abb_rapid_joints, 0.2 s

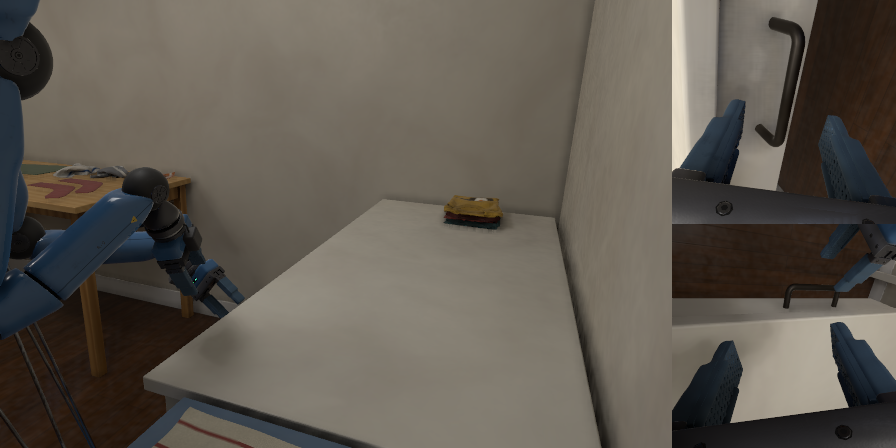R joints -9 -22 146 8 -96 56, 358 -140 915, 43 21 -88, 59 67 45, 71. L joints -13 1 84 47 -57 22, 508 -21 752, 35 -71 -62, -26 56 -79, 60. Torso joints 651. Base. Camera -40 -989 1287, 65 70 -28, 74 -68 2
T_ROB_R: MoveAbsJ [-9.3,-21.9,145.8,7.9,-96.1,55.9], vmax, fine, tool0;
T_ROB_R: g_MoveTo 70.6;
T_ROB_L: MoveAbsJ [-12.7,1.3,83.8,47.0,-56.8,21.6], vmax, fine, tool0;
T_ROB_L: g_MoveTo 59.6;
Set_torso [650.8];
Set_base [0.0,0.0,0.0];

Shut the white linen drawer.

T_ROB_L: MoveAbsJ [-9.7,-0.8,89.2,46.7,-61.3,22.1], vmax, fine, tool0;
T_ROB_L: g_MoveTo 59.7;
Set_base [0.0,-0.1,0.0];
